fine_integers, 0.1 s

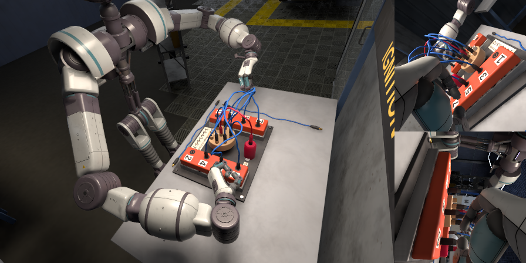R 628 -184 132, 20 88 -43, -91 33 24, 4, tips 22 41 132, 27 77 135, 9 53 87. L 523 299 162, 32 -25 -91, 2 97 -26, 6, tips 24 -39 133, 26 -77 135, 9 -54 93. Base. Camera 800 -596 807, -43 57 -70, 87 48 -14
62774,-18442,13211,-11101,18660,9890,420,2216,4059,13183,2672,7693,13491,884,5346,8701,52323,29900,16228,-358,27897,-3756,629,2412,-3912,13273,2624,-7744,13530,888,-5418,9254,0,0,0

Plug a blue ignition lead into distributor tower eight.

62636,-18847,13382,-11107,18655,9921,530,2422,3956,13308,2677,7741,13521,884,5446,9201,52313,29923,16257,-357,27900,-3743,617,2426,-3919,13273,2617,-7731,13531,888,-5423,9270,-10,4,0
